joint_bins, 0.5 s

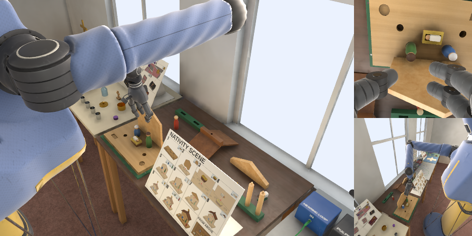R joints 94 17 -117 121 -68 -18 114, 581 4 231, 15 0 -99, 21 98 3, 41, tips 0 -33 177, 15 31 178, -15 31 178. Torso joints 917. Base. Camera -199 -813 1048, 63 50 -60, 61 -79 -1

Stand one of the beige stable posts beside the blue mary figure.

142 171 125 137 135 144 48 67 128 128 128 128 128 128 128 128 128 131 128 128 128
